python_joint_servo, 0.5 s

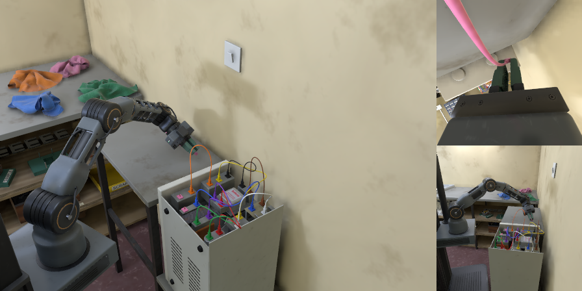R joints -9 50 72 -57 74 -41, 635 -64 65, 8 -80 -59, 95 -12 28, 9. Torso joints 443. Camera -425 -899 968, 69 47 -55, 57 -82 1
arm.servo_j([-0.154, 0.867, 1.257, -0.987, 1.295, -0.720])
arm.gripper.move(0.009)
torso.move(0.443)

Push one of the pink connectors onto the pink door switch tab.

arm.servo_j([-0.098, 0.429, 1.790, -0.894, 0.990, -0.158])
arm.gripper.move(0.000)
